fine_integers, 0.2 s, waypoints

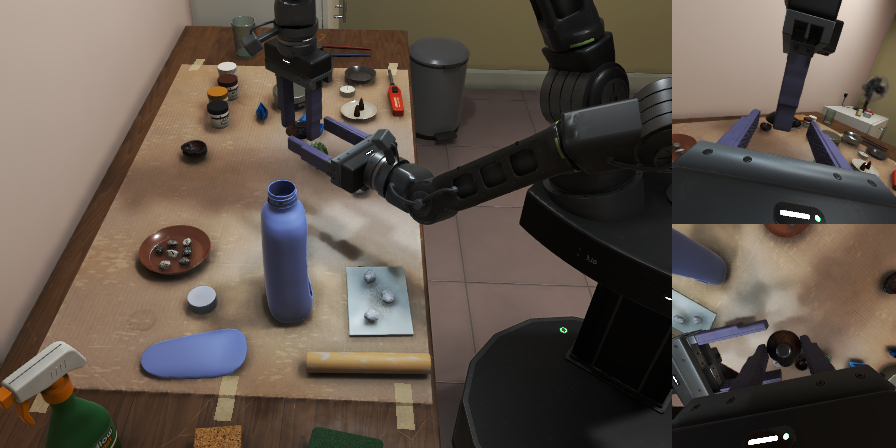R 329 -575 184, 0 0 -100, -5 -100 0, 52. L 327 -548 175, -5 -100 0, -100 5 0, 75. Camera 1007 99 781, -57 -50 -65, -66 75 0
32907,-57537,18374,-31377,709,58,5203,32728,-54822,17514,11761,-12298,11743,7497

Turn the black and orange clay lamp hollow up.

32910,-57512,18386,-31370,707,61,4671,32638,-56856,17495,11798,-12283,11769,7497
